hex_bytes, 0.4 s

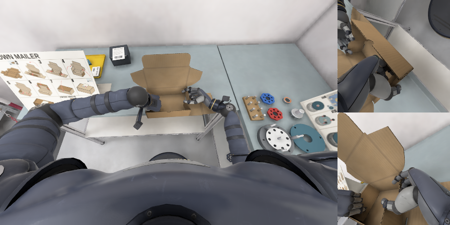R 89 535 353, -98 21 -7, -9 -7 99, 29, tips 26 20 124, 19 83 126, 6 44 73, -10 40 65, -21 39 59. L -110 553 300, -47 79 38, -88 -47 -10, 14, tips 16 -29 124, 14 -73 125, 6 -43 71, -10 -41 63, -22 -40 57. Base. Head -2 64. Camera 1448, 0 90 44, 100 0 0

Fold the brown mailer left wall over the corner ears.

80080080080080080098780080080080080080080080080080080080080080080080B7E982472D7EF867F4B800800800800800800800800800800800800800800800800800800800800
